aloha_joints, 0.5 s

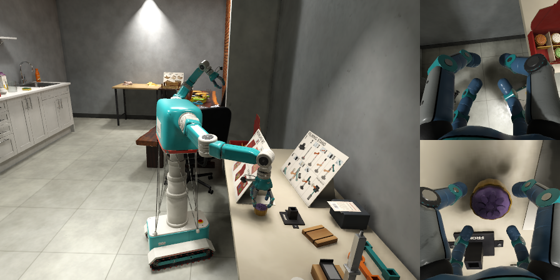R joints -10 86 17 50 -95 92 112, 227 -814 61, 0 0 -100, 91 41 1, 72, tips 0 -43 123, 42 0 123, 0 42 123, -42 0 123. L joints 86 83 -24 111 -79 93 -13, 432 291 437, 63 -30 -71, 16 -85 50, 35, tips 0 24 123, 24 0 123, 0 -24 123, -24 0 123. Torso joints 387. Base. Camera -332 -1709 700, 30 90 -32, 95 -31 3
[1.496, 1.452, -0.426, 1.943, -1.381, 1.625, -0.234, 0.28, 0.000, 0.024, 0.123, 0.024, 0.000, 0.123, 0.000, -0.024, 0.123, -0.024, 0.000, 0.123, -0.166, 1.508, 0.291, 0.877, -1.663, 1.600, 1.956, 0.57, 0.000, -0.043, 0.123, 0.042, 0.000, 0.123, 0.000, 0.042, 0.123, -0.042, 0.000, 0.123, 0.387, 0.000, 0.000, 0.000]

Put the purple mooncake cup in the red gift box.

[1.496, 1.453, -0.425, 1.943, -1.381, 1.625, -0.234, 0.28, 0.000, 0.024, 0.124, 0.024, 0.000, 0.123, 0.000, -0.024, 0.123, -0.024, 0.000, 0.123, -0.146, 1.463, 0.248, 0.875, -1.681, 1.551, 1.953, 0.62, 0.000, -0.046, 0.123, 0.046, 0.000, 0.123, 0.000, 0.046, 0.123, -0.045, 0.000, 0.123, 0.387, 0.000, 0.000, 0.000]
